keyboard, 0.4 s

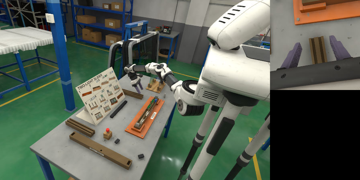R 114 722 1162, 53 82 -20, -35 0 -94, 66. Base. Camera 804, 5 53 85, 100 -9 0

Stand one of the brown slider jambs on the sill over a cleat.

> a2 f11 w1 e1
